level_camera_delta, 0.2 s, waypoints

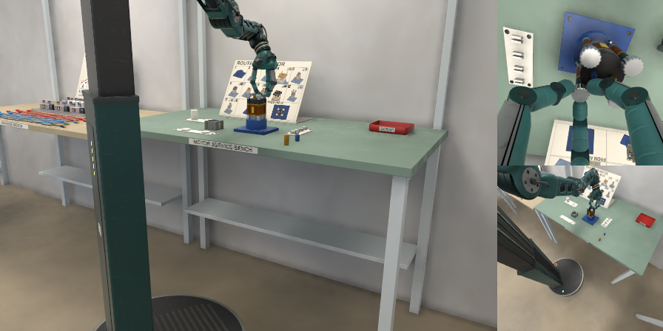R 64 164 1685, 0 100 0, -64 0 77, 19, tips 0 -18 153, 16 9 153, -15 9 153. Base. Camera 1166, 0 26 96, 100 0 0

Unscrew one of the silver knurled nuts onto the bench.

R500501500500479500483t500508496i490494494m510494494 B500500500
